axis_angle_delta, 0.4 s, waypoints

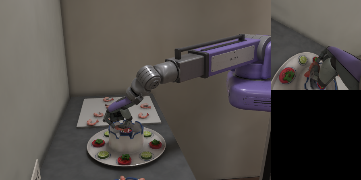R 545 452 107, 0 0 -100, 100 2 0, 0, tips 17 37 103, 18 62 104, 7 32 73, -8 30 66, -17 31 59. Base. Camera 244 1231 532, 27 -91 -31, -96 -28 -1

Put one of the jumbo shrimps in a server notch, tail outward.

position: 0.1 0.2 -0.9; rotation: 0.06 0.01 1.00 2.8; thumb: 0.0 0.4 -0.2; index: 0.1 -0.3 -0.1; middle: 0.0 0.0 0.0; ring: 0.0 0.0 -0.1; little: 0.2 0.0 0.1
